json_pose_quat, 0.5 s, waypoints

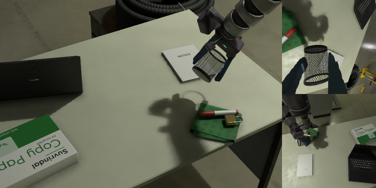R 477 -415 150, 45 -20 -87, 85 -20 49, 85. Camera 373 873 1127, 18 -72 -67, -97 -26 2
{"arm": {"position": [0.477, -0.415, 0.150], "rotation": [0.225, 0.766, 0.589, 0.122], "gripper": 0.085}}

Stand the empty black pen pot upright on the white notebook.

{"arm": {"position": [0.522, -0.488, 0.123], "rotation": [0.353, 0.601, 0.716, -0.039], "gripper": 0.076}}
